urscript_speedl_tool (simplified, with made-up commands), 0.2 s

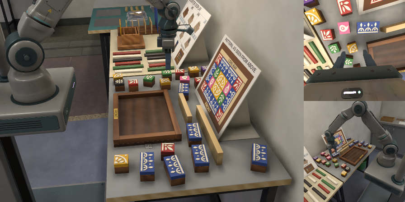R 54 518 1161, -1 100 -1, -6 -1 -100, 53. Base. Camera 640, -1 52 86, 100 3 0

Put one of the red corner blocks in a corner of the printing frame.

speedl(in_tool([0.112, -0.222, 0.099, 0.02, 0.02, 0.11]), a=5)
rq_move(133)
set_base([0.000, 0.000, 0.00])
